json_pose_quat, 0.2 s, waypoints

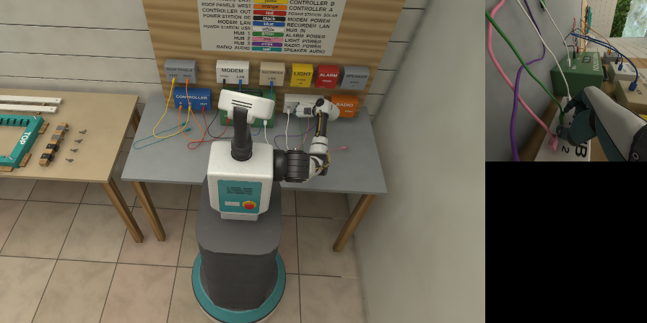R 641 -282 918, 76 9 -65, -10 99 2, 17, tips 15 25 124, 15 70 125, 7 44 70, -10 41 61, -22 40 56. Base. Camera -655 -34 2168, 60 2 -80, 6 -100 1
{"arm": {"position": [0.641, -0.282, 0.918], "rotation": [0.420, -0.043, 0.906, 0.031], "gripper": 0.017, "thumb": [0.015, 0.025, 0.124], "index": [0.015, 0.070, 0.125], "middle": [0.007, 0.044, 0.070], "ring": [-0.010, 0.041, 0.061], "little": [-0.022, 0.040, 0.056]}, "base": [0.000, 0.000, 0.000]}

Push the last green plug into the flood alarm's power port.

{"arm": {"position": [0.631, -0.283, 0.927], "rotation": [0.422, -0.042, 0.905, 0.025], "gripper": 0.011, "thumb": [0.015, 0.027, 0.124], "index": [0.015, 0.069, 0.125], "middle": [0.006, 0.043, 0.074], "ring": [-0.010, 0.040, 0.066], "little": [-0.021, 0.039, 0.059]}}
